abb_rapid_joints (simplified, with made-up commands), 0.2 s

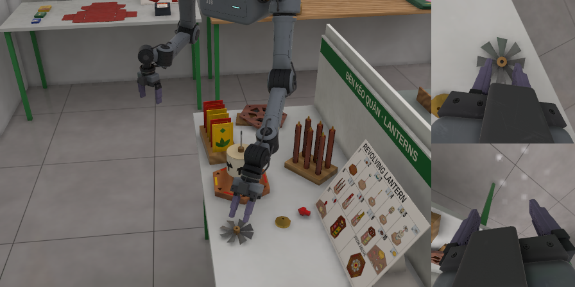R joints -23 17 -15 121 66 -100 -46, 259 -293 132, 0 0 -100, 0 -100 0, 94. L joints 16 11 19 58 -16 -41 3, 596 456 57, 57 8 -82, 15 -99 0, 40. Torso joints 609. Base. Camera 1536 1134 1080, -65 -54 -54, -63 78 -2
T_ROB_R: MoveAbsJ [-23.2,16.7,-14.9,120.9,66.3,-99.7,-45.6], v10, fine, tool0;
T_ROB_R: g_MoveTo 94.0;
T_ROB_L: MoveAbsJ [15.5,11.5,19.1,58.4,-15.9,-41.0,2.9], v10, fine, tool0;
T_ROB_L: g_MoveTo 40.1;
Set_torso [609.0];
Set_base [0.0,0.0,0.0];

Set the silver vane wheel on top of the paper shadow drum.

T_ROB_R: MoveAbsJ [-23.3,16.7,-14.9,120.9,66.4,-99.7,-45.6], v10, fine, tool0;
T_ROB_L: MoveAbsJ [19.5,12.5,17.6,50.2,-14.2,-36.9,1.4], v200, fine, tool0;
T_ROB_L: g_MoveTo 34.1;
Set_base [0.1,0.1,0.0];
